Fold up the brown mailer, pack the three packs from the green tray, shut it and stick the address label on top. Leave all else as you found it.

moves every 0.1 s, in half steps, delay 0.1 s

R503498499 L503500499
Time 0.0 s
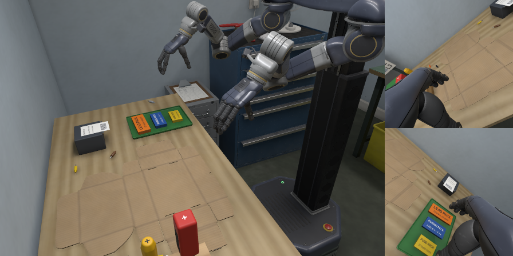C533 R477605524500600500407500463096t515488623i521606624m504606625r487607622l472604602e530604586 L524611423500600500593500537096t515512623i521394624m504394625r487393622l472396602e569604488

L503498499
L499492497500500504500
L493482492498500508500e495502488
L487474489499498511500e490504479
L485464486499498515500e487504473
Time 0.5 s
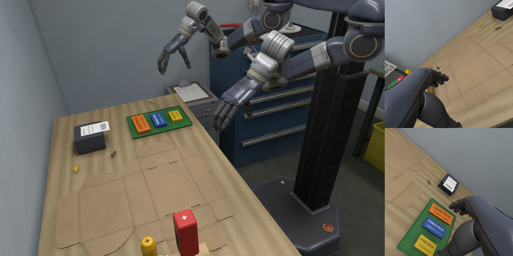C533 R477605524500600500407500463096t515488623i521606624m504606625r487607622l472604602e530604586 L522608422496600499593504538096t515512623i521394624m504394625r487393622l472396602e568605486

L480454486497500519500e486506466
L477444484496500521500e484506461
L475436483495500524500e484506456
L476430486495502527500e484508447
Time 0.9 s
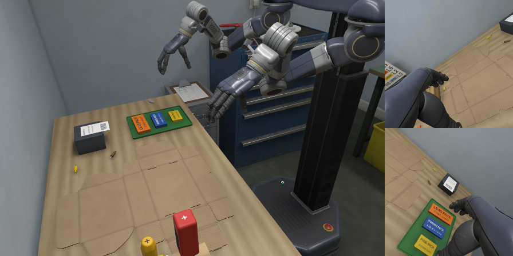C533 R477605524500600500407500463096t515488623i521606624m504606625r487607622l472604602e530604586 L516597419482598497591518538096t515512623i521394624m504394625r487393622l472396602e565606478

L479428489495506527500e485510441
L480426495494508526500e488510436
L481428502493510523500e491512428
L485434508492512521500e496512424
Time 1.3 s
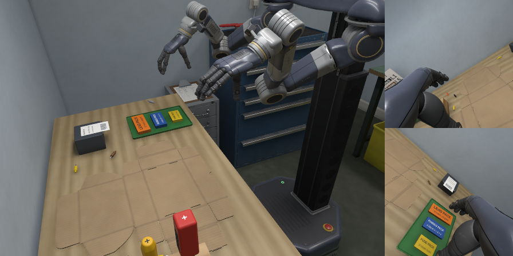C533 R477605524500600500407500463096t515488623i521606624m504606625r487607622l472604602e530604586 L510581417463593493587537532096t515512623i521394624m504394625r487393622l472396602e562608463

L489442513491514518500e499512421
L494452517491514513500e505510418
L497466519492514507500e512510414
L500482518492514503500e517508412
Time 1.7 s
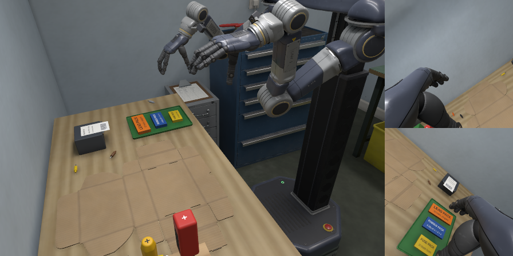C533 R477605524500600500407500463096t515488623i521606624m504606625r487607622l472604602e530604586 L507569421453588490585548520096t515512623i521394624m504394625r487393622l472396602e563610445

L502494514494510499500e523506413
L505506507494506495500e530504414
L508520502496504491500e536502415
L511532496497500487500e541500418
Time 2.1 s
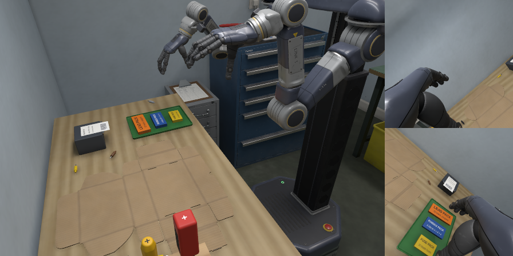C533 R477605524500600500407500463096t515488623i521606624m504606625r487607622l472604602e530604586 L507569423455588488588547512096t515512623i521394624m504394625r487393622l472396602e569611426

L513542488498498486500e548498421
L514550485500496482500e550496427
L520560483501494480500e554496433
L525566481502492479500e557496439
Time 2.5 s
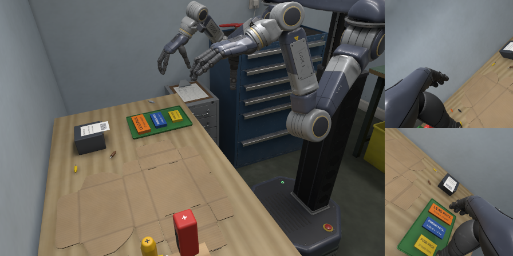C533 R477605524500600500407500463096t515488623i521606624m504606625r487607622l472604602e530604586 L510580421467593486593535513096t515512623i521394624m504394625r487393622l472396602e581610410

L528570480505492476500e557494448
L532572480507490477500e556494454
L535572479507488477500e556496461
L537568480509488478500e552494468
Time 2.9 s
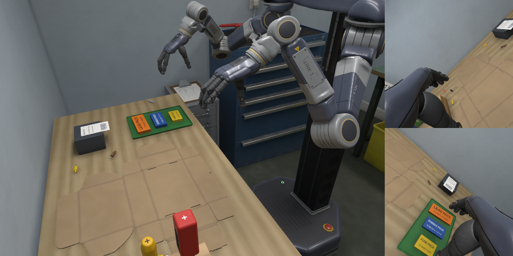C533 R477605524500600500407500463096t515488623i521606624m504606625r487607622l472604602e530604586 L517596417485598488596518522096t515512623i521394624m504394625r487393622l472396602e594609399

L538562483508490479500e547494472
L537558485507490481500e543496477
L535550488509490482500e538494481
L531542491507492486500e531494487
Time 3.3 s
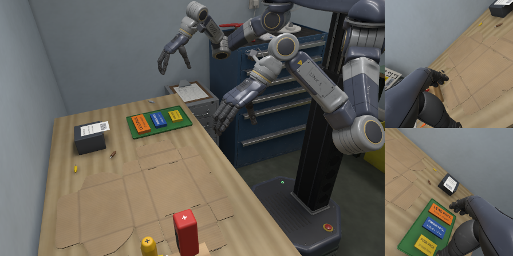C533 R477605524500600500407500463096t515488623i521606624m504606625r487607622l472604602e530604586 L525610413501600494595501530096t515512623i521394624m504394625r487393622l472396602e604608394

L526532493505494489500e525496490
L521524495504494491500e517498493
L514514498503496495500e509496496
L507506499
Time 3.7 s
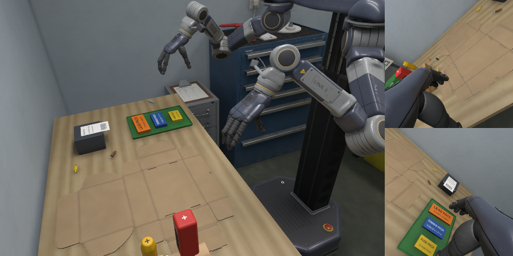C533 R477605524500600500407500463096t515488623i521606624m504606625r487607622l472604602e530604586 L531617412509600499593492535096t515512623i521394624m504394625r487393622l472396602e609608393

L504500500501500498500
hold
hold
hold
